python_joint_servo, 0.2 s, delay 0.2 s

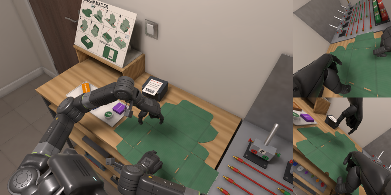R joints 120 27 -84 135 64 -98 98, 424 -27 890, 14 2 -99, 98 14 14, 26, tips 16 17 107, 17 74 107, 6 43 74, -10 40 66, -22 39 59. L joints 105 31 -56 93 84 -87 10, 568 76 963, 0 1 -100, -65 76 1, 49, tips 16 -3 124, 15 -90 125, 6 -44 74, -10 -40 66, -22 -39 59. Torso joints 124. Base. Camera 142 -248 1686, 53 44 -73, 63 -77 0
right.servo_j([2.101, 0.463, -1.463, 2.357, 1.123, -1.704, 1.717])
right.gripper.move(0.026)
right.move_thumb(0.016, 0.017, 0.107)
right.move_index(0.017, 0.074, 0.107)
right.move_middle(0.006, 0.043, 0.074)
right.move_ring(-0.010, 0.040, 0.066)
right.move_little(-0.022, 0.039, 0.059)
left.servo_j([1.826, 0.539, -0.984, 1.622, 1.460, -1.527, 0.180])
left.gripper.move(0.049)
left.move_thumb(0.016, -0.003, 0.124)
left.move_index(0.015, -0.090, 0.125)
left.move_middle(0.006, -0.044, 0.074)
left.move_ring(-0.010, -0.040, 0.066)
left.move_little(-0.022, -0.039, 0.059)
torso.move(0.124)
base.move(0.000, 0.000, 0.000)

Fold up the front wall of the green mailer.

right.move_thumb(0.016, 0.018, 0.106)
right.move_middle(0.006, 0.043, 0.075)
right.move_ring(-0.010, 0.041, 0.066)
right.move_little(-0.021, 0.039, 0.060)
left.servo_j([1.750, 0.488, -0.962, 1.471, 1.574, -1.506, -0.229])
left.move_thumb(0.015, -0.003, 0.124)
left.move_index(0.015, -0.090, 0.126)
left.move_ring(-0.010, -0.041, 0.066)
left.move_little(-0.021, -0.039, 0.059)
